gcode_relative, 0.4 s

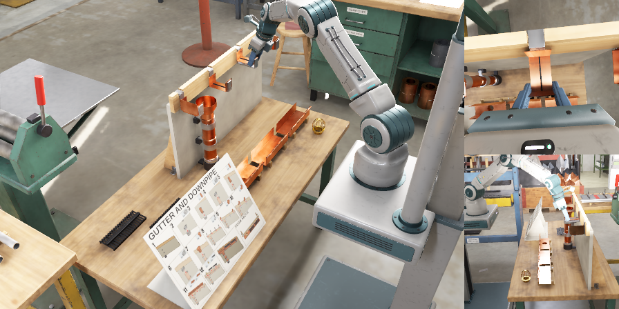R 682 -347 349, 36 -1 -93, -1 -100 1, 43. Base. Camera -133 1072 1211, 43 -64 -64, -85 -53 -4

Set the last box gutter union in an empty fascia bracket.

G91 G1 X0.5 Y-0.5 Z-8.8 A0.0 B0.0 C0.0 S33.4
